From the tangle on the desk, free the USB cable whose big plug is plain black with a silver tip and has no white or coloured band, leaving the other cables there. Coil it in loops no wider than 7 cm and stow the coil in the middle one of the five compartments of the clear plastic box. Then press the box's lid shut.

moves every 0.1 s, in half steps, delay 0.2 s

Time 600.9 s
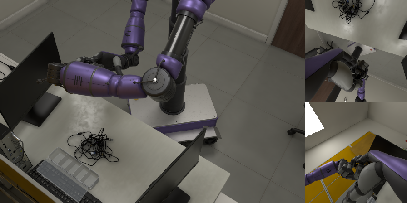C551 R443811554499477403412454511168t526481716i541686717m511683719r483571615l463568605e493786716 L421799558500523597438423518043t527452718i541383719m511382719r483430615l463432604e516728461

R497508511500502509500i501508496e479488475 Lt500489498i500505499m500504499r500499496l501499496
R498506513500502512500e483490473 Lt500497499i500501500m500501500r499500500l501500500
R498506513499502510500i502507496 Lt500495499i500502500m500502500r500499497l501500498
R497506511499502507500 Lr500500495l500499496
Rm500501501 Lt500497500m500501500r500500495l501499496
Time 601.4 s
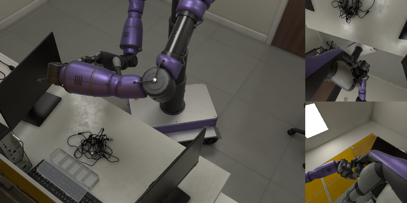C551 R442813556500478403416447512168t526481716i541685717m511683719r483571615l463568605e490784714 L421800559501523597438424518038t526450717i541386719m511385719r483430614l463432603e516728461

R501498506499502503500i502509496 Lr500499495l501499496
Ll500499498
Lt500498500r500499499l500500499
Ri503510495 L503498496r499500502l500501502
Rm500500499 Lr499500503l501501503
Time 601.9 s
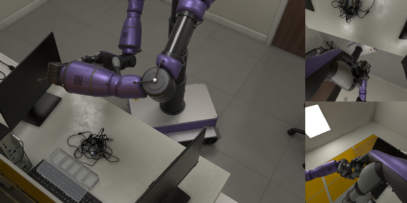C551 R441814557501479402417445511168t526481716i541685718m511683720r483571615l463568605e489784715 L421800559501523597438423518037t526450718i542387719m511385719r483429607l462430597e516728461

Lr500500504l501501503
hold
Lt501498499r500500502l501500502
Rm499501500 Lr500500502
Ri502510495 Lt501506500i500492501m500493501l500500502
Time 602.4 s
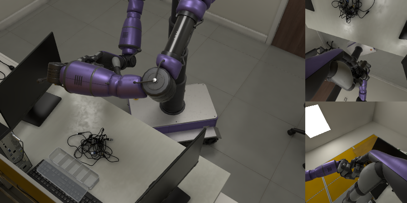C551 R441814557501479402417445511168t526481716i542685717m511683719r483571615l463568605e489784715 L421800559501523597438423518038t526450718i542387719m511385719r483429611l463431601e516728461

Lt500520500i500478501m500480501r500501503l500501502
Rm499500500 Lt500528500i500471500m500472500r500501503l500501502
Lt500524499i500477499m500478499l501500502
hold
hold
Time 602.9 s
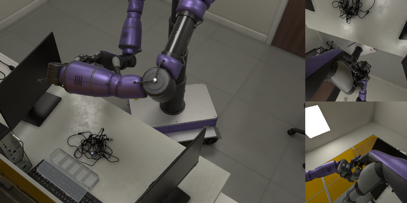C551 R441814557500478402417445513168t526481716i542687717m511684719r483571615l463568605e489784714 L421800558500523597438424518096t526479718i542357719m511357719r483430615l463432604e516728461

Ri502507496m499499500 Lt500501500
hold
Ri501507497
Ri501507497
hold
